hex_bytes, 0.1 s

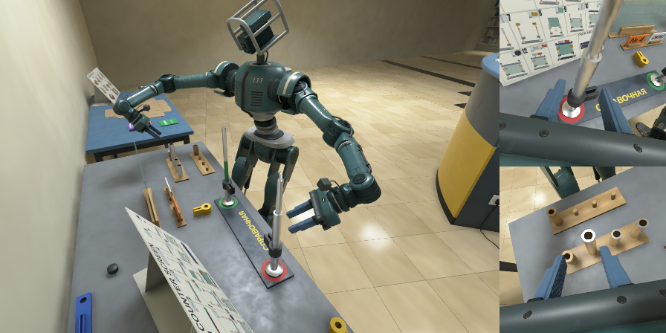R -465 532 1178, 63 76 18, 27 1 -96, 48. L 118 496 518, -82 57 3, 4 -1 100, 48. Base. Camera 721, 0 52 85, 100 0 0

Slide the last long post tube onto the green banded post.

7917DF85D77889487A906800800800800800800901800800800
